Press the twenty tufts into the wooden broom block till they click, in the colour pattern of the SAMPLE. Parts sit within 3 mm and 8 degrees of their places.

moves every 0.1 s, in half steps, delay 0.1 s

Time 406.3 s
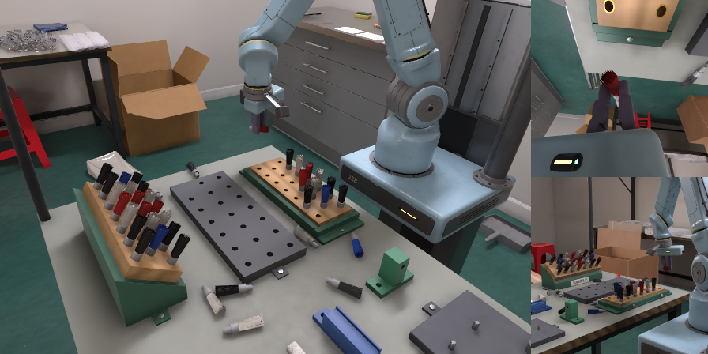C532 R503604467502599512436511424013e554490463

R520496467486486468500
R520500467486484468500
R518502468487484470500
R520502470487486470500
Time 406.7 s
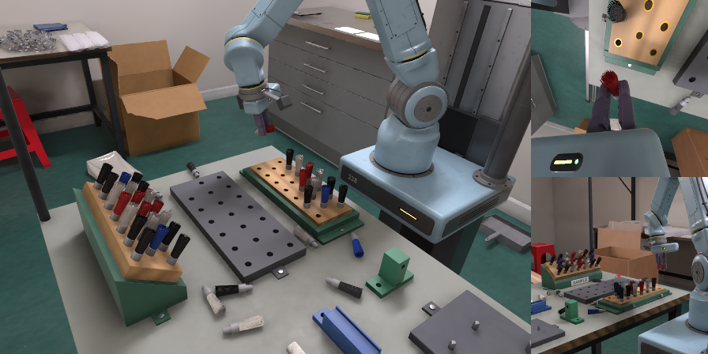C532 R507601459527596503450517415013e549493465

R518500468488486469500
R518500468488484469500
R518500468487484470500
R520500470487486470500
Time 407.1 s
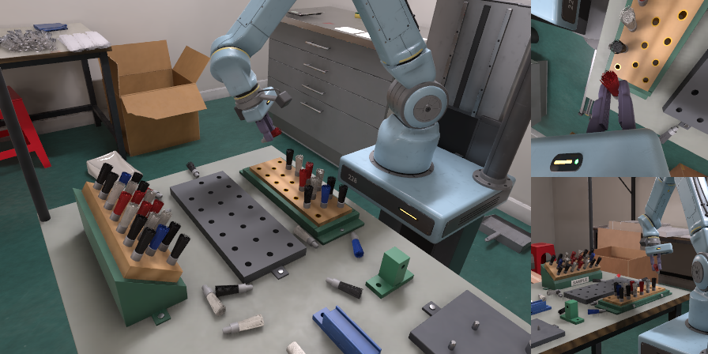C532 R512601452549587499465518408013e542497465

R520500470488486469500
R521500469488484469500
R518500468486484468500
R518500468486486468500
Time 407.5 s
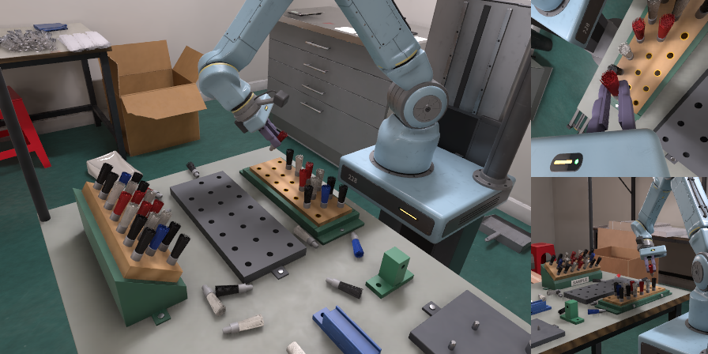C532 R515601446565576497477516404013e534503464

R520500470488486469500
R521500469488484469500
R520502470487484470500
R517508469487486470500
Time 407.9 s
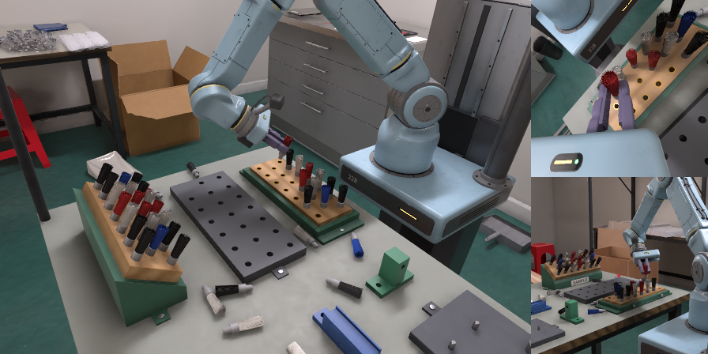C532 R519601439581558499492511401013e526511462

R516518472489488473500
R514526476492488476500
R512528483492492483500
R507526490494494489500
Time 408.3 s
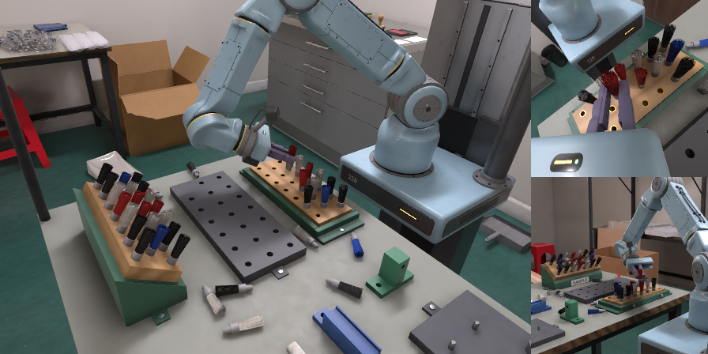C532 R523605432593537505505501400013e517522460

R504516495
hold
R500500500500500500500
hold
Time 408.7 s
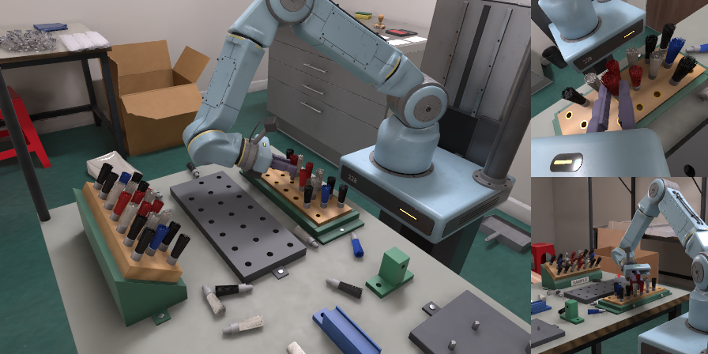C532 R524608430594533506507498400013e514526458

hold
R501504502
R501508502
R500510500
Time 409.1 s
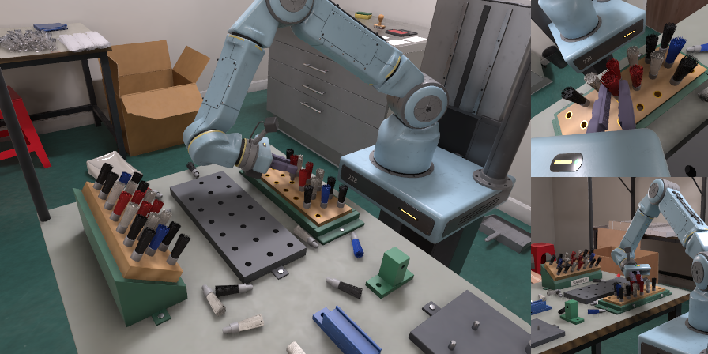C532 R525609431594533506507498400013e514526458

R498512501
R498516501
R500518500
R502522499
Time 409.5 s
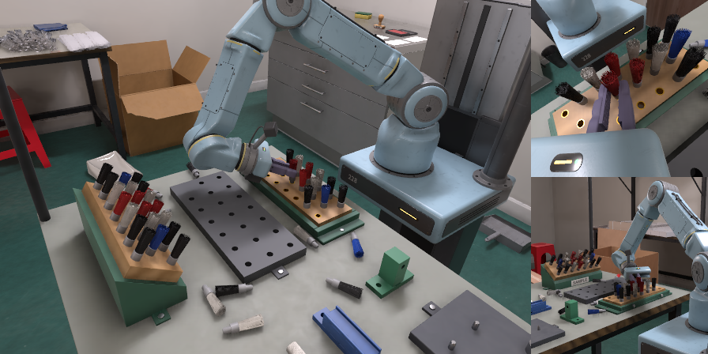C532 R524612431594533506507498400013e513528458

R500524500
R500520500
hold
hold
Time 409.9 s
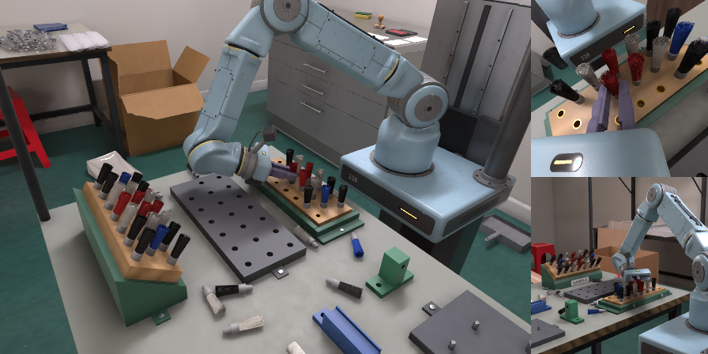C532 R525613431595531507507499400013e512531457

R500508500
R500500500
R500498500
hold
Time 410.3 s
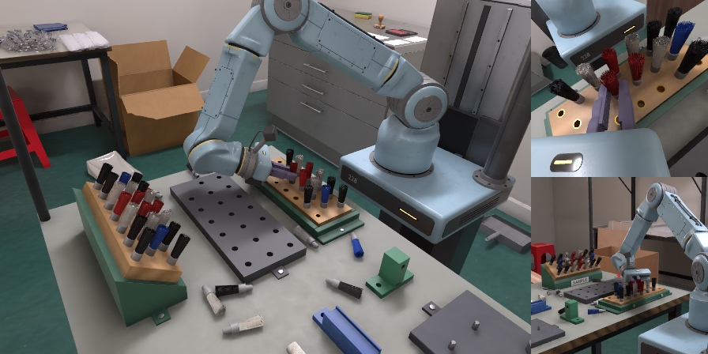C532 R525613431595532507507499400013e512530457

hold
R500498500500500500512
hold
hold
hold
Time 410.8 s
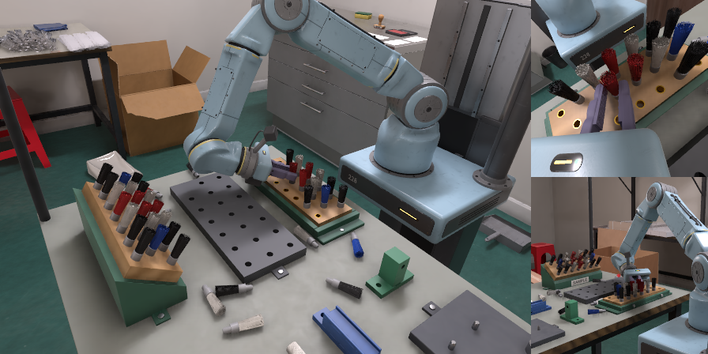C532 R525613430594532507507499400024e512530457

R499498498
R501492494
R501480492
R502466496
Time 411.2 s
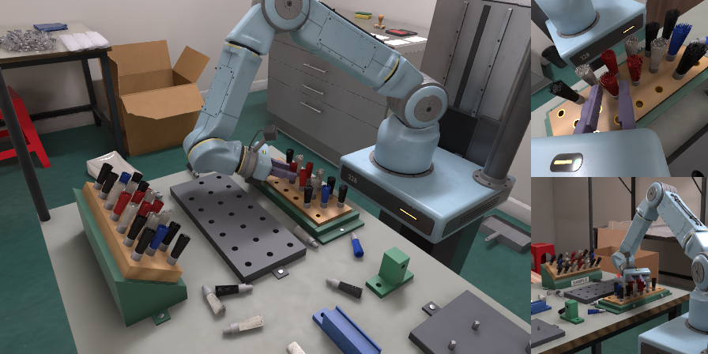C532 R524612430594533507507499400025e513529457

R499454498
R499448496500500503500
R495454481499500508500
R493466465497498515500
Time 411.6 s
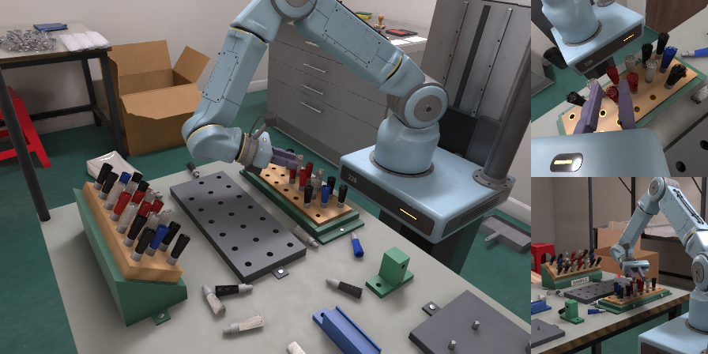C532 R524603429594533506507499400025e517523458

R487480444494496522500
R485492428493494530500
R481498416492494536500e528480458
R482500415492496539500e527482459
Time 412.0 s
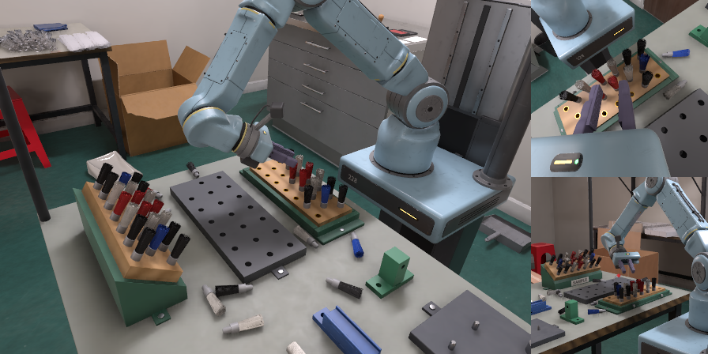C532 R522598420589546507510497401025e522517452

R481502416492496539500
R481500413492494539500
R481502416492494536500
R481500416491496537500
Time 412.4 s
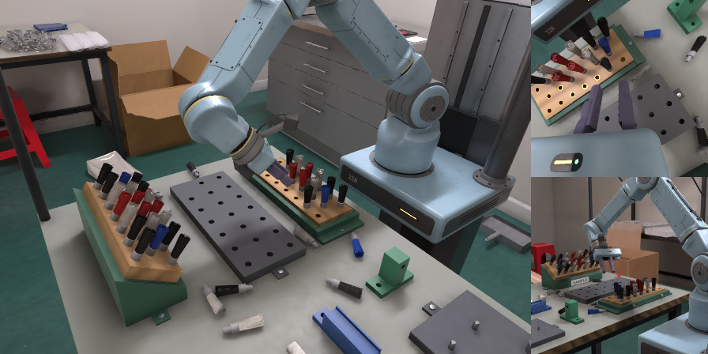C532 R518598399569572508516495401025e528513442

R482500415492496539500
R482500415492496539500
R481502413492494539500
R480502415492494539500
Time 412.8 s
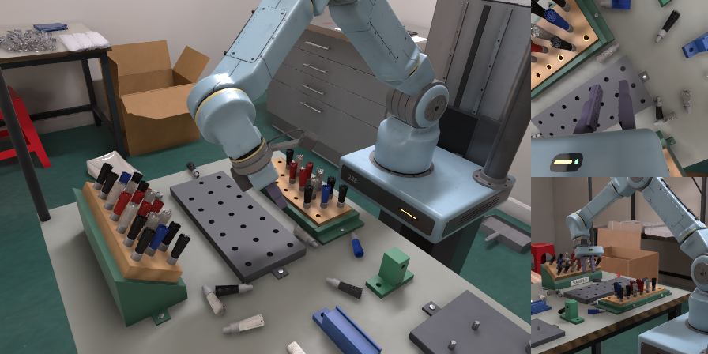C532 R514598381546588506521495402025e535512433

R479504417492496539500
R481508416492496539500
R481520416494494538500
R481534416494494538500
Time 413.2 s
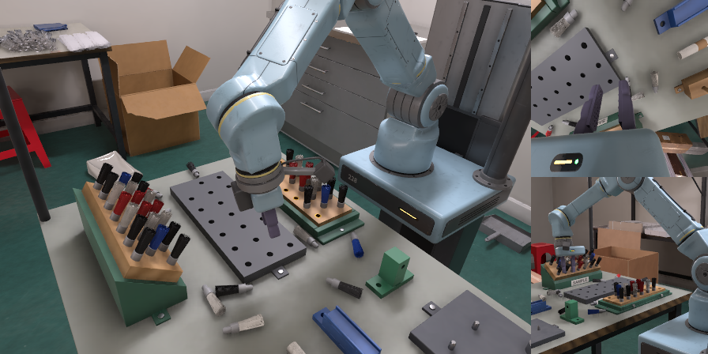C532 R510599365522597502526496404025e541513422

R480546422492494536500
R485548431493496533500
R487544444495496526500
R489538460496498518500
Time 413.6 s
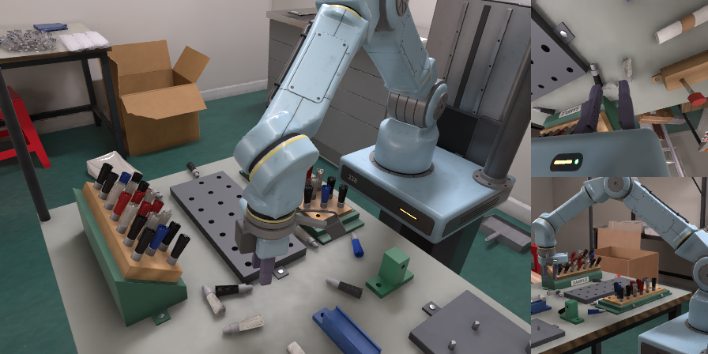C532 R505608345493600497531499405025e546519409

R491528479496500511500
hold
R498502501501500502500
hold
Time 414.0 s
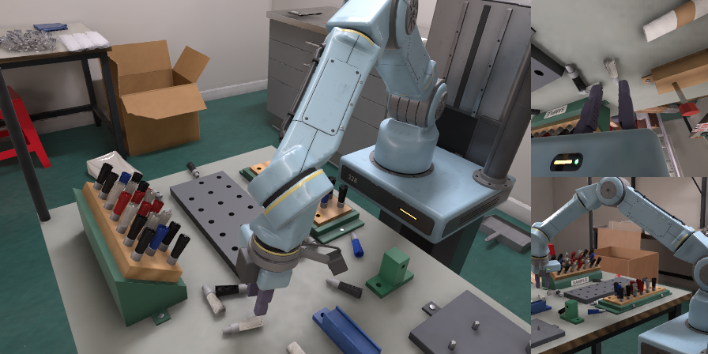C532 R504613339484599494533500405025e548523404

hold
R497522500500502500500
R496542498500506500500
R496548498
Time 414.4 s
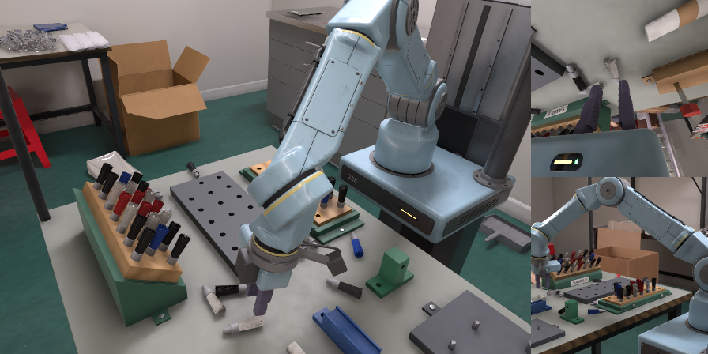C532 R504613340484599495532501405025e548524404

R496536498
R497530500
R497528500
R497518500
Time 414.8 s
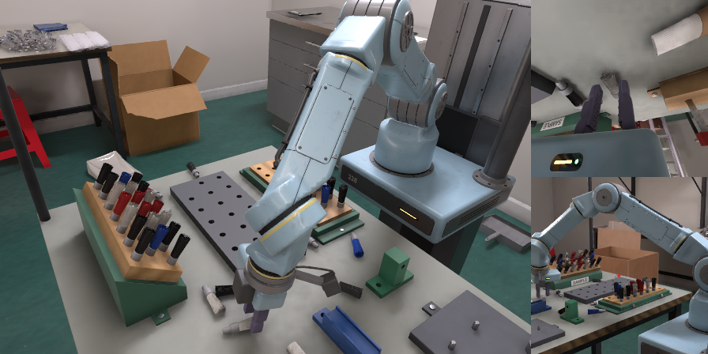C532 R503623339484599496530501405025e546529401

R499508498
R500502500
R500502500500500500475
hold
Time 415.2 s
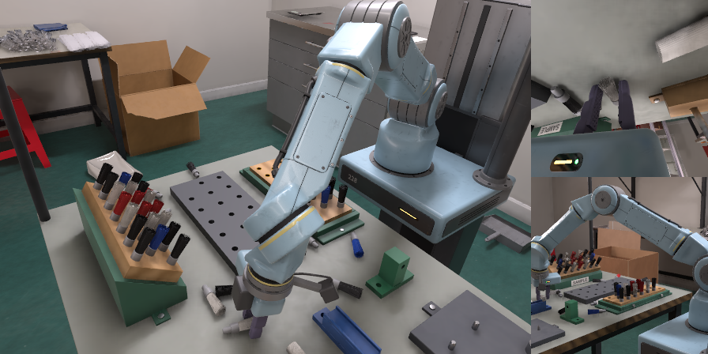C532 R502626339483599496530501405025e545531400

hold
hold
hold
hold
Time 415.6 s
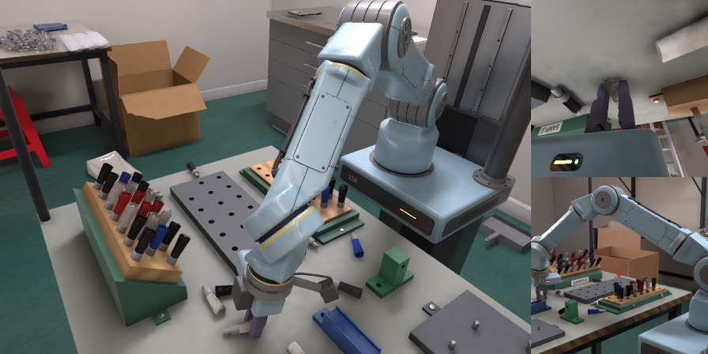C532 R502626339483599495530501405014e545531400

hold
hold
R501480502
R500460507500500497500
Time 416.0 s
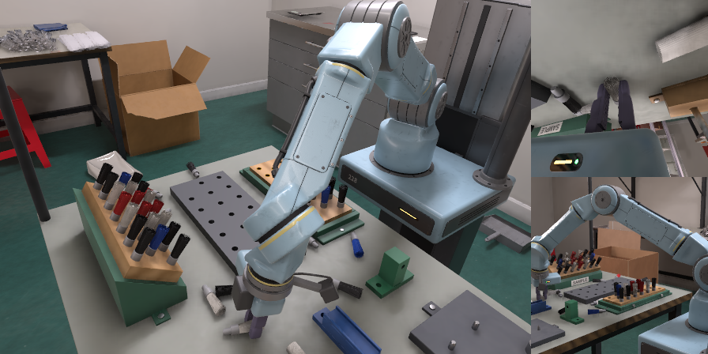C532 R502626339484599496530501405014e545531400

R503442523501500489500
R507436542504502482500e482460549
R510434563505504474500e475456562
R513440579506504465500
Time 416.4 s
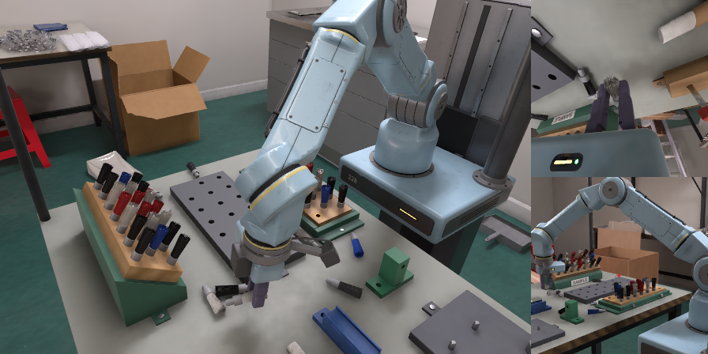C532 R504613346493600497529500404014e544524407

R513458586508504461500
R514476587508504458500
R516488586507504460500
R515496585508504461500
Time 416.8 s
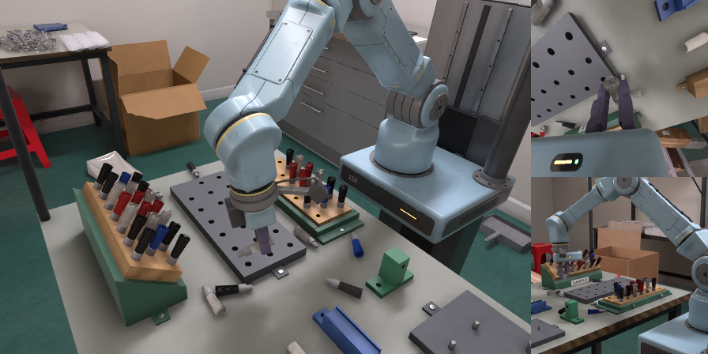C532 R507605364521598502525496403014e538517421

R516498586508504461500
R513500586507504460500
R514500587507504460500
R514502587508504461500
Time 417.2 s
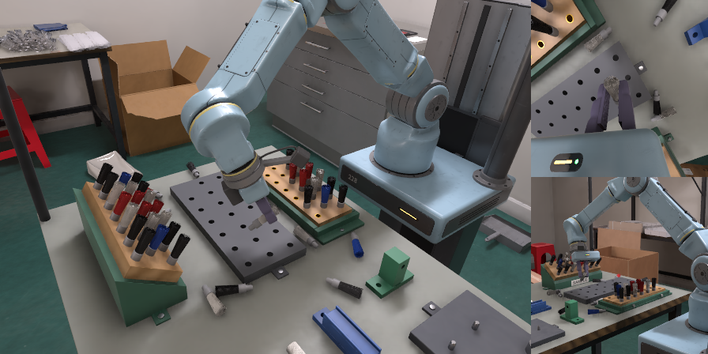C532 R510604382548588505520494402014e531516431

R514502587508504461500
R514502587508504461500
R513500586508504461500
R513500586508504461500
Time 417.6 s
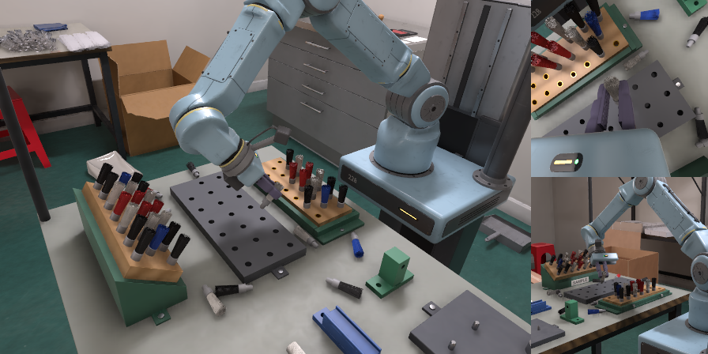C532 R514604401571570507515494401014e525518441

R514500587508504461500
R515500585506502462500
R515500585506502462500
R513502583506504462500
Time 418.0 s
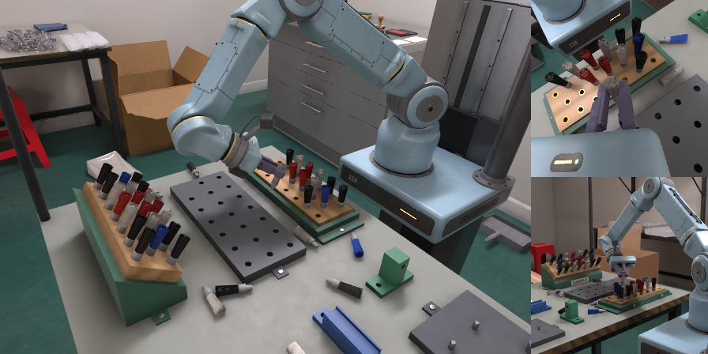C532 R516604417587549508511495401014e518523452

R512502574506504465500
R510502563505502471500
R507508548506502478500
R504512532503500488500
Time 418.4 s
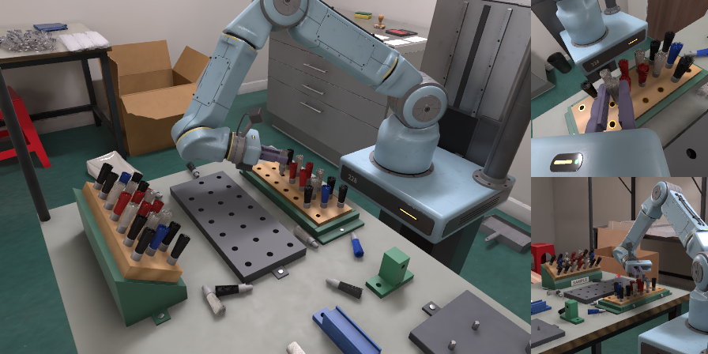C532 R519604435597523506507497400014e512529462

R502510516502500493500
R501502504500500497500
hold
hold
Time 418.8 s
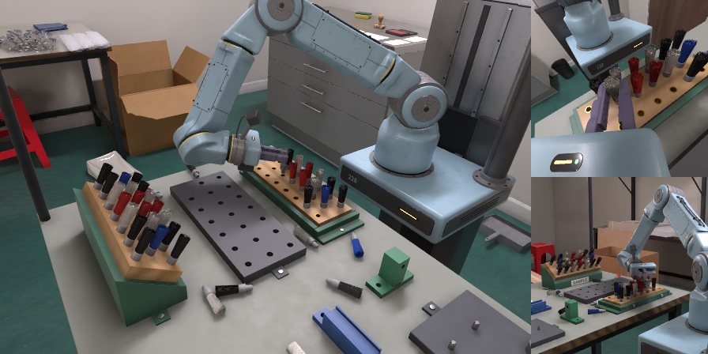C532 R520606438598519506507498400014e510532465

R500504500
R500506500
R500510500
R500512500
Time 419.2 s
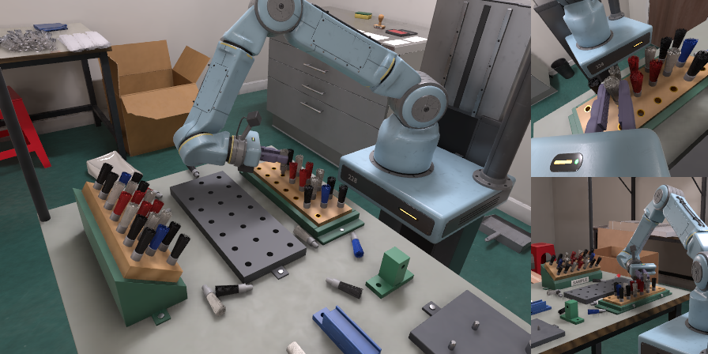C532 R520607438598519506507498400014e510532465

R500514500e494512505
R500516500
R500520500
R500520500
